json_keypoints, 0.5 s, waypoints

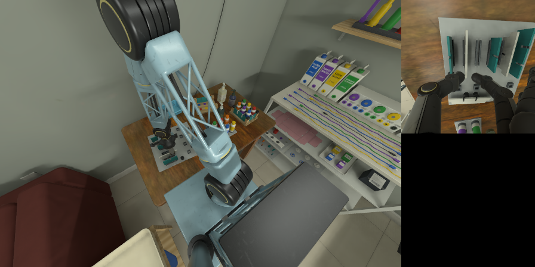R 481 87 132, 11 -2 -99, 98 -16 11, 14, tips 0 -20 176, 30 125 157, 0 18 178, -30 125 157. Camera -1 163 948, 47 -32 -82, -56 -83 0
{"arm": {"points": [467.8, 89.4, 251.1, 464.6, 89.7, 129.9, 497.7, 84.4, 133.7], "thumb": [0.0, -19.6, 175.9], "index": [30.3, 124.8, 156.7], "middle": [0.0, 17.5, 177.8], "ring": [-30.3, 124.9, 156.6]}}

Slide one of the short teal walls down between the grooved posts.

{"arm": {"points": [432.8, 142.3, 227.3, 428.9, 143.0, 106.2, 462.1, 138.3, 109.7], "thumb": [0.0, -19.5, 175.9], "index": [30.3, 124.1, 156.5], "middle": [0.0, 17.9, 178.0], "ring": [-30.3, 124.3, 156.4]}}
